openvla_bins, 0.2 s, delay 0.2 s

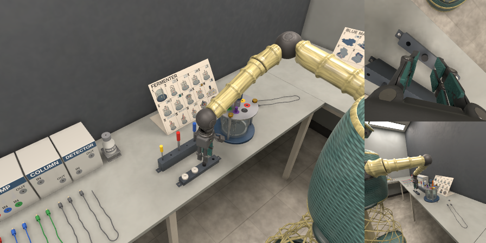R 107 158 1309, 3 73 68, -50 60 -62, 36. Base. Camera 1112, -3 -73 -68

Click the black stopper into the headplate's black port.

128 136 136 128 128 128 83 128 128 128
